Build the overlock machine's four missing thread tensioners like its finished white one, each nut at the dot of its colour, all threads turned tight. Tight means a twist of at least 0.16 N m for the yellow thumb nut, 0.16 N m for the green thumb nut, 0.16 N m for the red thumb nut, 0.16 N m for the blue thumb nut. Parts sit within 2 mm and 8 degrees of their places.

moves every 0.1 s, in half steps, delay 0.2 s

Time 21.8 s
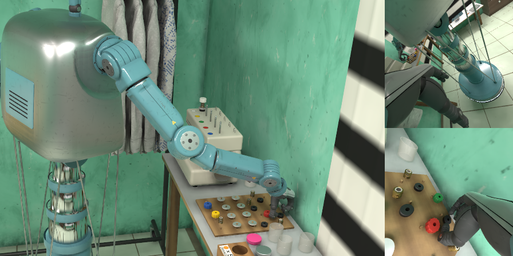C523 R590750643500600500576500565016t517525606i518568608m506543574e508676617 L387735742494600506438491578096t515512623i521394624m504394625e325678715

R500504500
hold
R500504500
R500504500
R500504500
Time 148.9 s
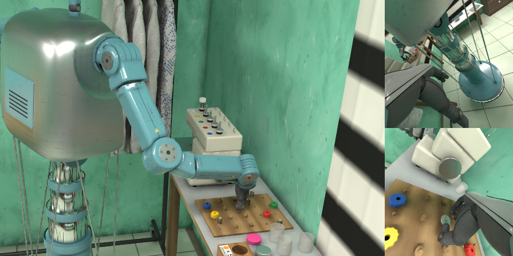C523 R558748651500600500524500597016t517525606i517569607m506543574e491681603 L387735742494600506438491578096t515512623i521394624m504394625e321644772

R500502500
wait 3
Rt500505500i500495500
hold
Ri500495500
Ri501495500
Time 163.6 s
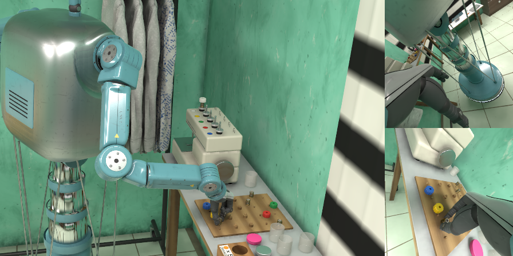C523 R539746627500600500563500578003t515533625i516559627m506543575e458683591 L387735742494600506438491578096t515512623i521394624m504394625e321644772

Rm500500497
Ri501490497m500500497
Rt501511497m500500497
R500488500m500500497
R500468500
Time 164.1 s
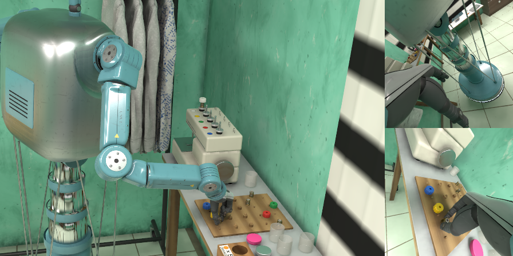C523 R539746627500600500563500578002t515534624i516558625m506544571e458683591 L387735742494600506438491578096t515512623i521394624m504394625e321644772

R519456505m500500497
R552460515e549502504
R573456528
R569444542m500500497
R545430556
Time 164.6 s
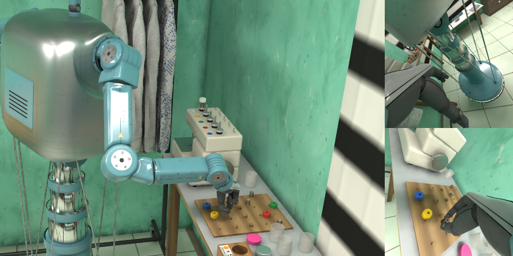C523 R544739628500600500563500577002t515534624i516558626m506544567e463682590 L387735742494600506438491578096t515512623i521394624m504394625e321644772

R513418566
R493414570m500501498
R486414572
R485414571
R485414571e542500522
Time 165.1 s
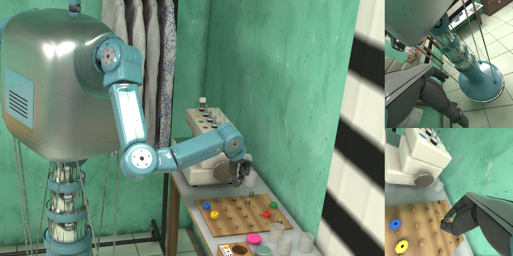C523 R552718645500600500563500577002t515534624i516558626m507545563e476681592 L387735742494600506438491578096t515512623i521394624m504394625e321644772

R485414571
R485414571
R485418574
R483422580
R479434587
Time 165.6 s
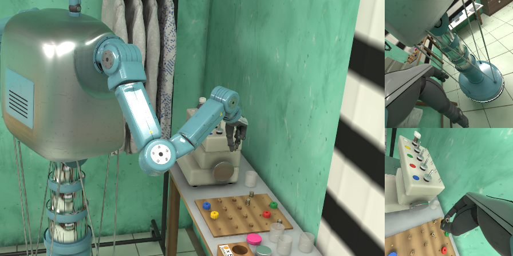C523 R548695664500600499563500577002t515534624i516558626m507545563e488680598 L387735742494600506438491578096t515512623i521394624m504394625e321644772

R474450593
R471470596e543502576
R472488589
R475504573
R481514554t503511497
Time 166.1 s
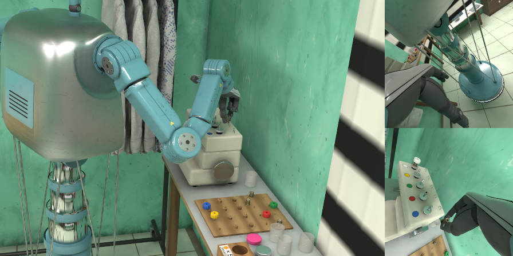C523 R542682687500600499563500577002t515534624i516558626m507545563e505677613 L387735742494600506438491578096t515512623i521394624m504394625e321644772

R489518535
R496518517
R498512506
R500506500
hold
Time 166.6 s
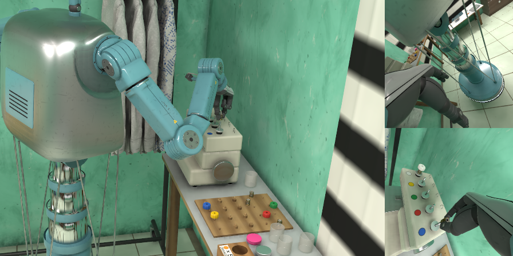C523 R538685698500600500563500577002t516534624i516558626m507545563e506679623 L387735742494600506438491578096t515512623i521394624m504394625e321644772

hold
R500502500
R500504500
R499506502
R500510500t501510496
R500510500
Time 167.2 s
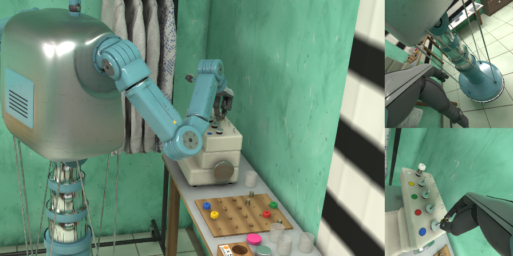C523 R538686698500600500563500577002t516534624i516558626m507545563e506679622 L387735742494600506438491578096t515512623i521394624m504394625e321644772

R500508500
hold
R500502500
hold
hold
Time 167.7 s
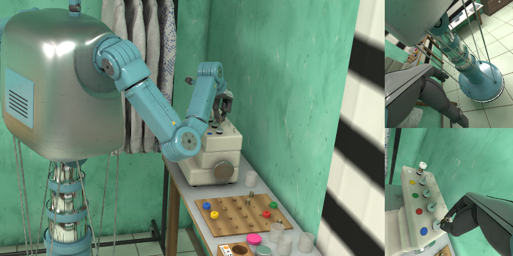C523 R538688698500600500563500577002t516534624i516558626m507545563e505680622 L387735742494600506438491578096t515512623i521394624m504394625e321644772

R500512500
R500522500
R500526500
R500524500
R500520500t500510497i502489496
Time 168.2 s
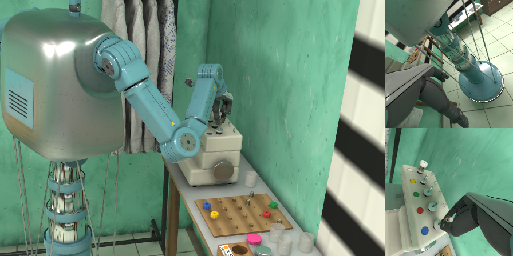C523 R538690698500600500563500577002t516534624i516558626m507545563e503681621 L387735742494600506438491578096t515512623i521394624m504394625e321644772

R500512500
hold
hold
hold
Rt501505499i501495498
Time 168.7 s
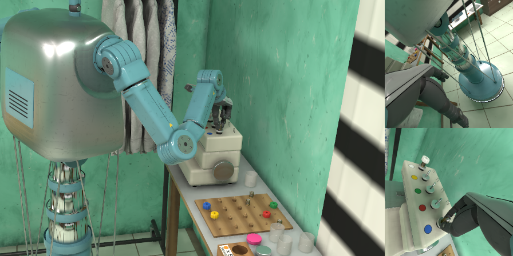C523 R538695698500600500563500577002t515534624i516558625m507545563e502682620 L387735742494600506438491578096t515512623i521394624m504394625e321644772

Rt501500500i500499500
Rt500499500i500501500
Rt500499500i500502500
Rt500498500i500502500
Rt500497500i500503500
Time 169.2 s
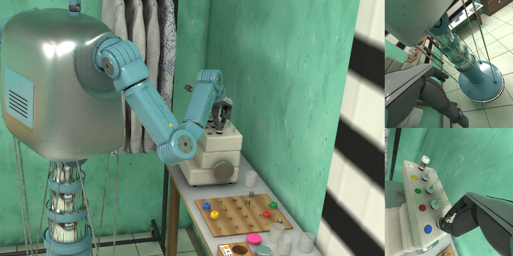C523 R538695698500600500563500577005t515533624i516559626m507545562e502682620 L387735742494600506438491578096t515512623i521394624m504394625e321644772

Rt500495500i499506500m500499504
hold
Rt500498500m500499508
Rm500500505
R500486500
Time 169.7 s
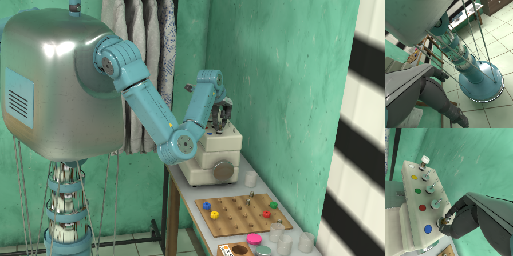C523 R538695698500600500563500577012t515528624i515565626m507544565e502682620 L387735742494600506438491578096t515512623i521394624m504394625e321644772

R500458500m500500502
R505440481m500500502
R516440450
R527462421m499500502
R534494403m499500502e480488428
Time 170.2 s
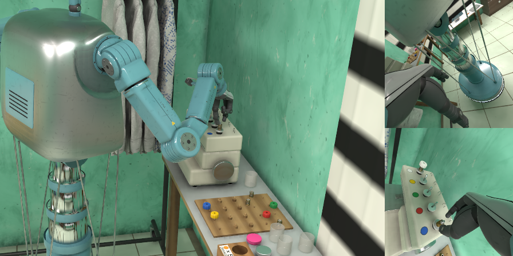C523 R539687697500600500563500577013t515528624i515566626m507543571e505680621 L387735742494600506438491578096t515512623i521394624m504394625e321644772

R537530406m500500502e460502427
R539560420e448510438
R540582437
R537596453
R537602463
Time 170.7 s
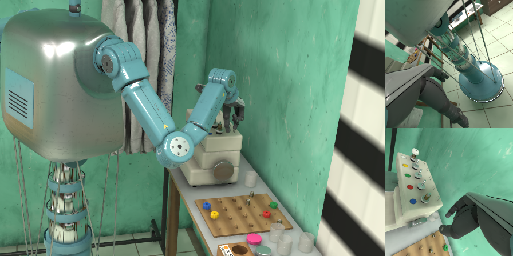C523 R546687676500600500563500578013t515528624i515567626m506543574e499678604 L387735742494600506438491578096t515512623i521394624m504394625e321644772

R535604467
R535604467
R534604466
R531600469
R529588472
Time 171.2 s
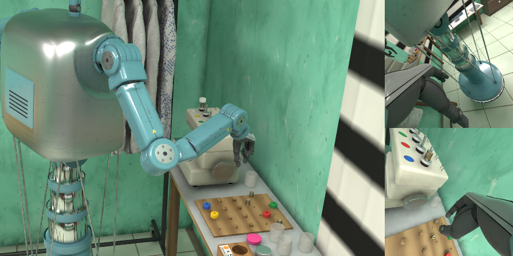C523 R557715664500600500563500578013t515528624i515567626m507543574e489681600 L387735742494600506438491578096t515512623i521394624m504394625e321644772

R525572477
R519554484
R512538489
R508524494
R504514495
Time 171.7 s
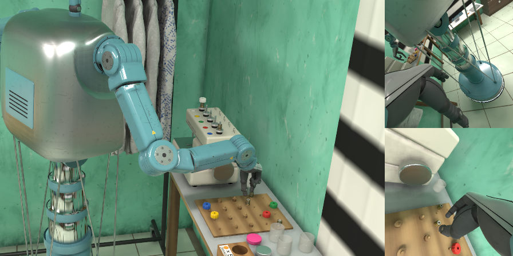C523 R564735657500600500563500578013t515528624i515567626m507543574e489683603 L387735742494600506438491578096t515512623i521394624m504394625e321644772

R503506497
hold
hold
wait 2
R498506512t500501500i500497499
R496512520t501506499i501493498m500500499
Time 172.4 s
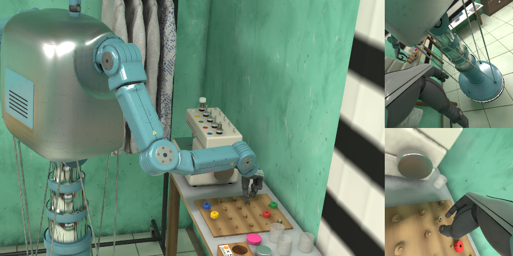C523 R566740656500600500563500578013t515528624i515567626m507543574e489683604 L387735742494600506438491578096t515512623i521394624m504394625e321644772

R497520516t500501500i500498500m499500500
R498526506t500504499i500496499m500500499
R497524500t500506498i501494498m500500497
R500516500t500499501i500502501m500500501
hold
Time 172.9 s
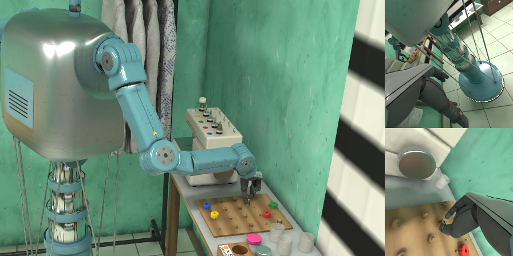C523 R565744659500600500563500578008t515531624i516563625m506543573e489684606 L387735742494600506438491578096t515512623i521394624m504394625e321644772

Rt500499501i499502501m500500502
R500500500t500498500i499501500m500500501
Rt500499500
hold
Rt500505500i501495500
hold
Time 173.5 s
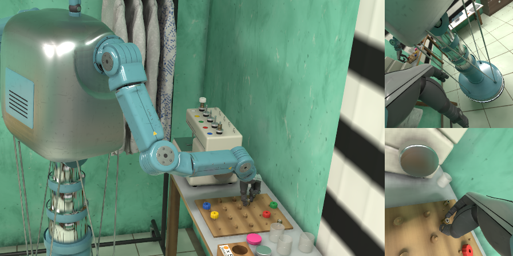C523 R565746659500600500563500578009t515530624i515564625m506543574e489685607 L387735742494600506438491578096t515512623i521394624m504394625e321644772

Rt500505500i501495500
Rt500505500i500495500
Rt500503499i500496499
Rt501506497i501493497m500500497
Rt501510496i502490496
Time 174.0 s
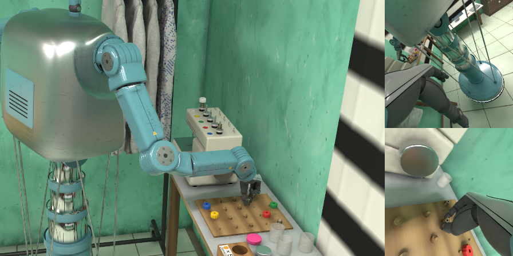C523 R565746659500600500563500578003t515534625i516559626m506543574e489685607 L387735742494600506438491578096t515512623i521394624m504394625e321644772

Rm500500497
Rm500500497
Rm500500497
R500488500m500500497e496502502
R500468500
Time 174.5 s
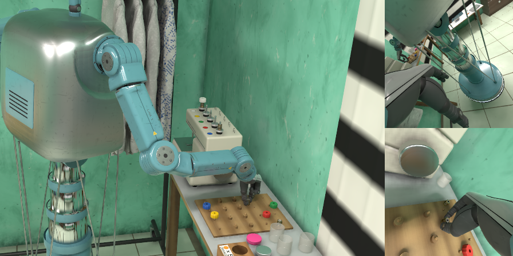C523 R565746659500600500563500578002t515534624i516558625m506544570e489685607 L387735742494600506438491578096t515512623i521394624m504394625e321644772

R496446502m500500497
R492428506
R486414514
R475408521m500500497
R469406524
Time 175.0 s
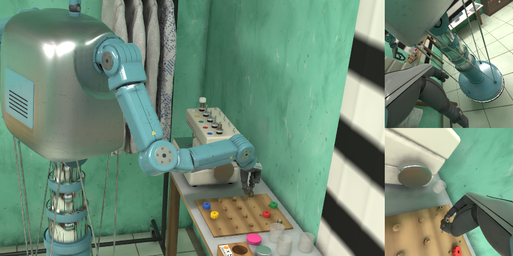C523 R564733660500600500563500577002t515534624i516558625m506544566e489684604 L387735742494600506438491578096t515512623i521394624m504394625e321644772

R467406527
R467408527m500501498
R468406528e519492503
R467408530
R466408531
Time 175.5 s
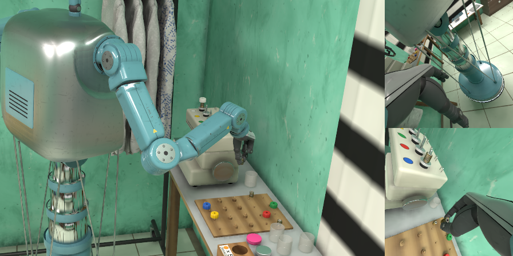C523 R556709666500600500563500577002t515534624i516558625m507544563e490681600 L387735742494600506438491578096t515512623i521394624m504394625e321644772

R464414540
R463422553
R465438567
R464458580
R465476591
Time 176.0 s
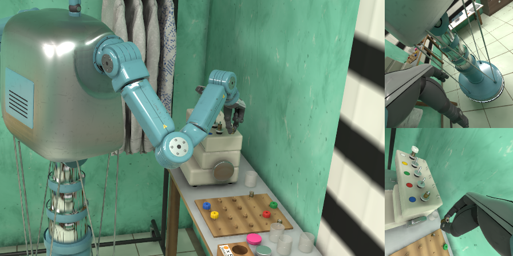C523 R546686677501600500563500577002t515534624i516558625m507545562e500677605 L387735742494600506438491578096t515512623i521394624m504394625e321644772

R467490598
R470498595e516512587
R473502585
R479506569
R484514550
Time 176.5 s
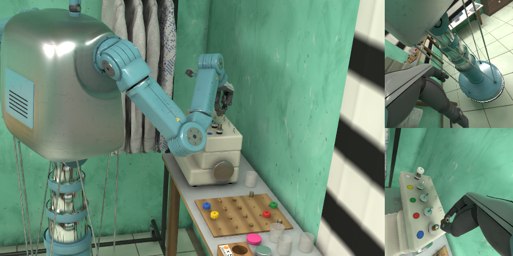C523 R538682701500600499563500577002t515534624i516558625m507545562e509677625 L387735742494600506438491578096t515512623i521394624m504394625e321644772

R490518531
R496516515
R499510504
R499506502
hold
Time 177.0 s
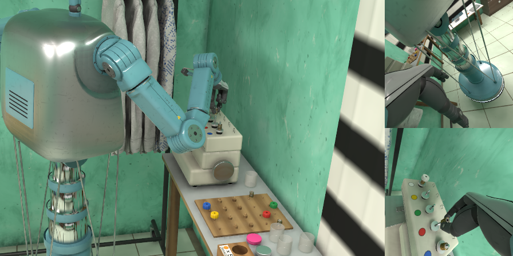C523 R535685711500600500563500577002t515534624i516558625m507545562e508679634 L387735742494600506438491578096t515512623i521394624m504394625e321644772

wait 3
R500502500
R500508500
R500512500
R500510500
R500508500
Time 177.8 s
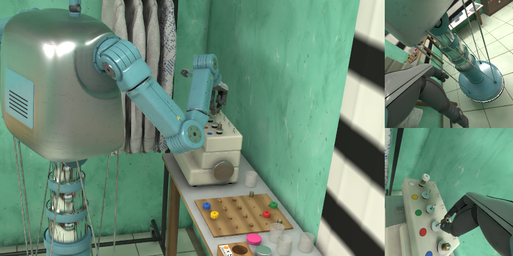C523 R534686711500600500563500577002t515534624i516558625m507545562e507680634 L387735742494600506438491578096t515512623i521394624m504394625e321644772

R500506500
hold
hold
hold
R500510500
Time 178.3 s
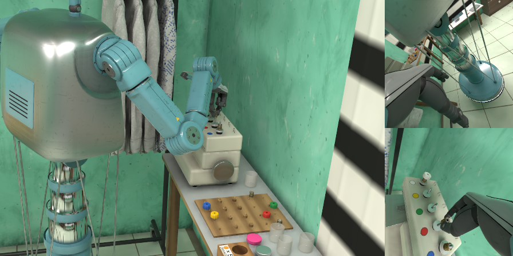C523 R534688711500600500563500577002t515534624i516558625m507545562e507680633 L387735742494600506438491578096t515512623i521394624m504394625e321644772

R500522500t502510497
R500528500
R500526500
R500518500
R500510500
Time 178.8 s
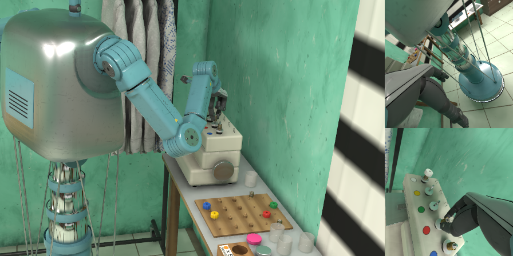C523 R535693711500600500563500577002t516534624i516558625m507545562e505681632 L387735742494600506438491578096t515512623i521394624m504394625e321644772

R500506500
hold
R500500500
hold
hold
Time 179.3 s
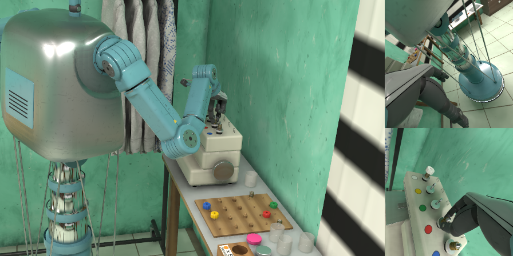C523 R535695711500600500563500577002t516534624i516558625m507545562e504682631 L387735742494600506438491578096t515512623i521394624m504394625e321644772

Rt501505499i500495499
Rt499500500i500499500
Rt500499500i500501500
Rt500498500i500502500
Rt500498500i500502500
Rt500497500i500503500
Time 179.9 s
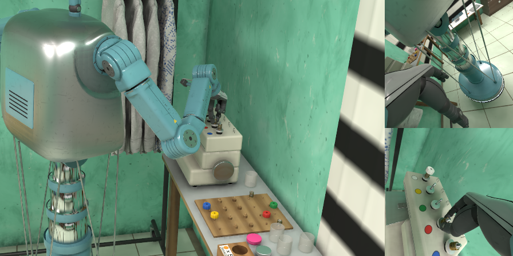C523 R535695711500600500563500577004t515533624i516559626m507545562e504682631 L387735742494600506438491578096t515512623i521394624m504394625e321644772

Rt500496500i500505500m500499504
Ri499505500
Rm500499508
Rt500499500m500500505
R500484500
R500458500m500500502
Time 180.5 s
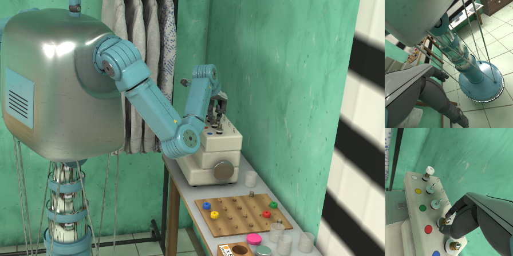C523 R535695711500600500563500577012t515528624i515566626m507543567e504682631 L387735742494600506438491578096t515512623i521394624m504394625e321644772

R507440482500502500500m500500502
R516440450500504500500m500500502
R524456418500508500500m500500502
R530478400500512500500m499500502
R533496392500516500500m499500502
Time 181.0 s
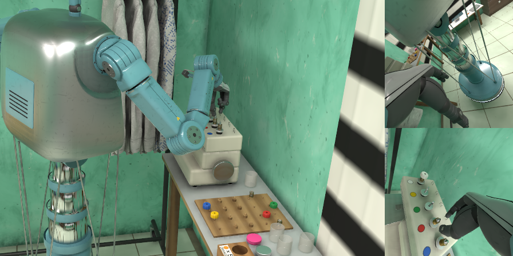C523 R536684707500600500564500577012t515528624i515566626m507543572e508679631 L387735742494600506438491578096t515512623i521394624m504394625e321644772

R537506390500518500500
R541520396499518502500e459500424
R546534402499518502500e453506437
R551552412500518500500
R553566422498518499500
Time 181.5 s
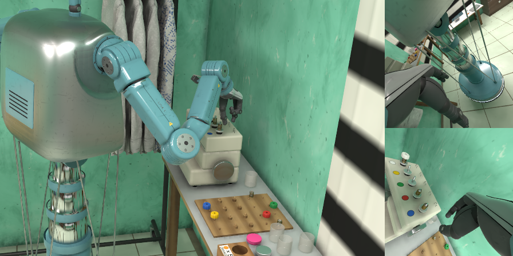C523 R545683679500600501574499567012t515528624i515566626m506543574e503677609 L387735742494600506438491578096t515512623i521394624m504394625e321644772

R554574430498518499500
R555578434498518499500
R554580436498518499500
R554580436498518499500
R556580437498518499500
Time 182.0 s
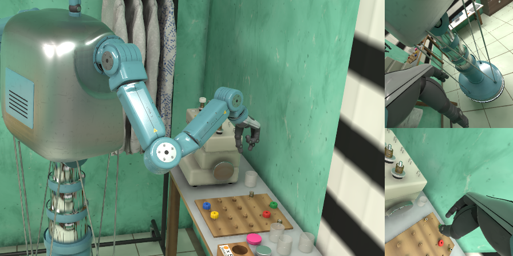C523 R558698660500600501583500555012t515528624i515566626m506543574e491680599 L387735742494600506438491578096t515512623i521394624m504394625e321644772

R556580437500518500500
R554578436500518500500
R554578436498518499500
R552574442500518497500
R545568449500516497500
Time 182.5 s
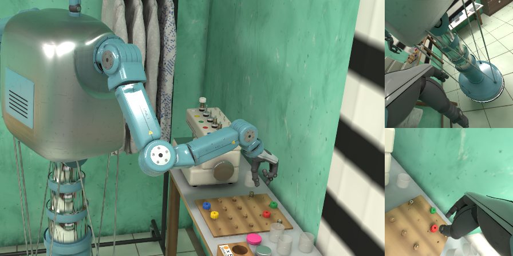C523 R574721642499600500592500540012t515528624i515566626m506543574e488681600 L387735742494600506438491578096t515512623i521394624m504394625e321644772

R538556458498512499500
R530542468500508500500
R522528477500506500500
R514516486
R508508494
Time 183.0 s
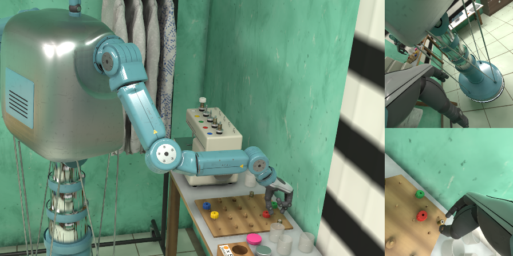C523 R584737629500600500596500529012t515528624i515566626m506543574e493681604 L387735742494600506438491578096t515512623i521394624m504394625e321644772

R503504497
hold
hold
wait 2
R504506508t500501500i500497499
R507514516t501505499i501493498m500500499
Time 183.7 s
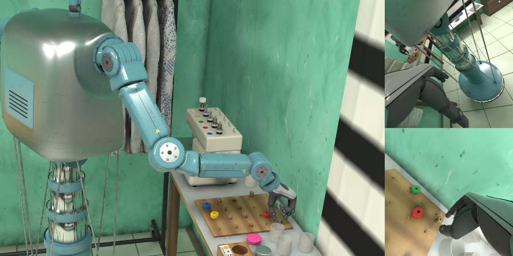C523 R587740626500600500596500527012t515528624i515566626m506543574e494681605 L387735742494600506438491578096t515512623i521394624m504394625e321644772

R504522514t500501500i500498500m500501500
R500526506t500503499i500497499m500500499
R500522500t500506499i500494499m500500497
R500516500t500499501i500501501m500500501
Rt500500501i500501500m500500501
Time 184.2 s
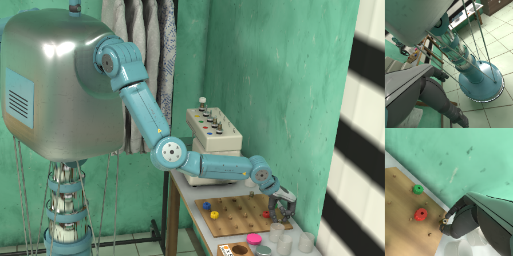C523 R587745629500600500596500527007t515531623i516562624m506543573e496681608 L387735742494600506438491578096t515512623i521394624m504394625e321644772

R500504500t499496501i499505501m500500502
Rt500498500i500502500m500500501
hold
hold
Rt500505500i500497500
hold
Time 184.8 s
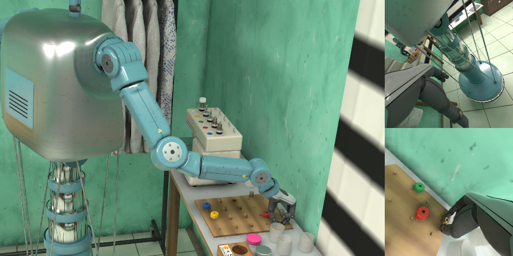C523 R587746629500600500596500527009t515529624i516564625m506543574e496682608 L387735742494600506438491578096t515512623i521394624m504394625e321644772

Ri500497500
Rt500504500i500496500
Rt500504500
Rt500501500i500499500
Rt501505498i501496498m500500499
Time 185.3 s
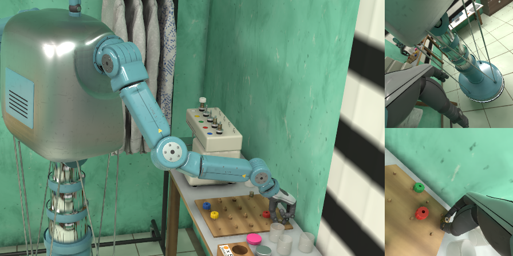C523 R587746629500600500596500527003t515534624i516561625m506543574e496682608 L387735742494600506438491578096t515512623i521394624m504394625e321644772

Rt501508497i501492497m500500497
Rt501510497i501491497
Ri501491497m500500497
R500488500m500500497
R500468500m500500497
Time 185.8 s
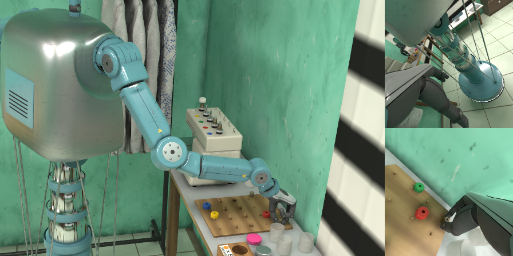C523 R587746629500600500596500527001t515535624i516559625m506543572e496682608 L387735742494600506438491578096t515512623i521394624m504394625e321644772

R495446506500498500500m500500497
R484430516500494500500
R473422529500490500500m500500497
R459422546500486500500
R450426557500484500500m500500497
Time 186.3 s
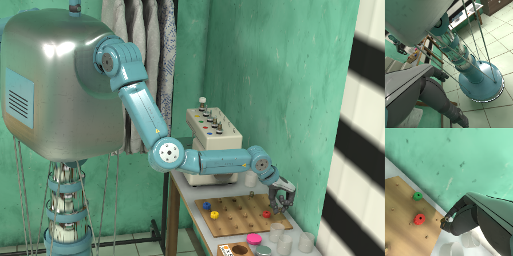C523 R586736630500600500596500529001t515535624i516559625m506544568e494681604 L387735742494600506438491578096t515512623i521394624m504394625e321644772

R446430561500484500500
R446432561502486501500m500501498
R443432562502486501500
R444430563502484501500
R444432563500484503500e510498506
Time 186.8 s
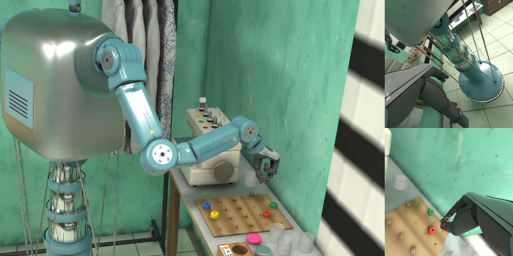C523 R572715646501600500591499542002t515536624i516559625m506544564e489681599 L387735742494600506438491578096t515512623i521394624m504394625e321644772

R446430561500484503500e517498511
R446430561502484501500
R446432561500484500500
R446434564500484500500
R448440571500484503500
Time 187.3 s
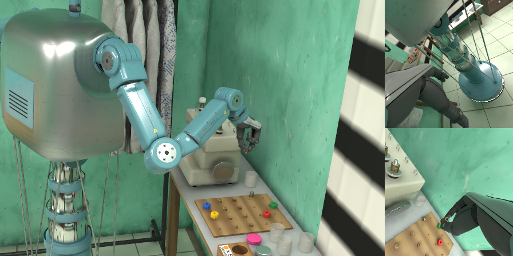C523 R559698660501600500585499553002t515536624i516559625m506545564e492680601 L387735742494600506438491578096t515512623i521394624m504394625e321644772

R450448578500484503500
R453460586500486500500
R458474593500486500500
R463486600502484501500
R468496604502484501500
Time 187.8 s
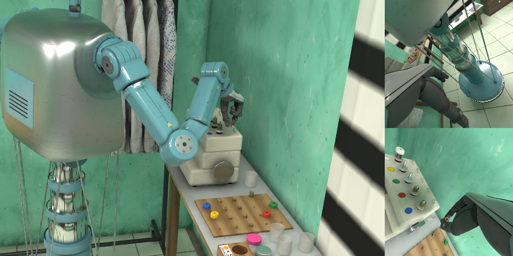C523 R544683682501600500576500565002t515536624i516559625m506545564e503677610 L387735742494600506438491578096t515512623i521394624m504394625e321644772

R471500603502484501500
R469500602502484501500
R470500598500486500500
R473502587501490498500
R478508570
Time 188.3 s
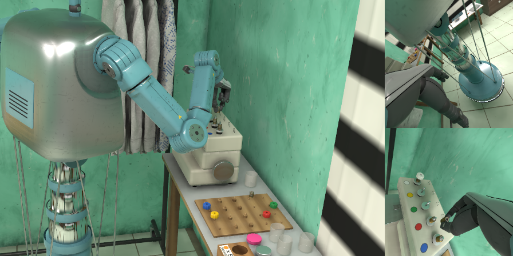C523 R535682709500600500566501575002t515536624i516559625m506545564e510678632 L387735742494600506438491578096t515512623i521394624m504394625e321644772

R484516550
R490518531
R496516515
R499512504
R500508500
